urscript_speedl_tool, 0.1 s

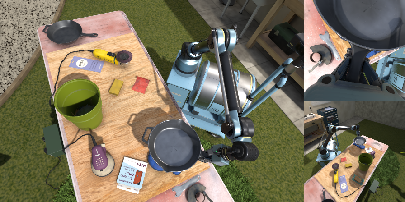R 332 937 202, -42 90 8, 25 2 97, 6. Camera 1082, 7 87 49, 100 -8 0

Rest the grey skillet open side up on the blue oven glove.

speedl(in_tool([-0.122, -0.003, 0.121, -0.04, -0.02, -0.01]), a=5)
rq_move(254)
